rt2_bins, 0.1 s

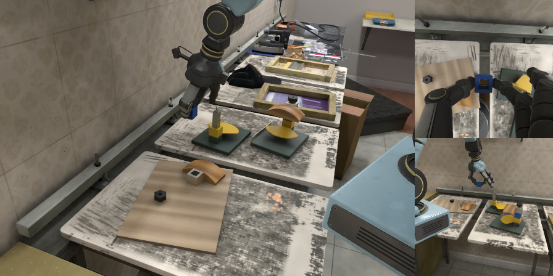R 667 172 187, 33 8 -94, 41 -91 6, 29, tips 0 -28 175, 30 97 175, 0 24 177, -30 99 175. Camera -29 752 600, 63 -59 -49, -66 -75 4

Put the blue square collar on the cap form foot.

0 131 112 137 128 128 124 232 128 128 128 128 128 128 128 128 128 128 128 128
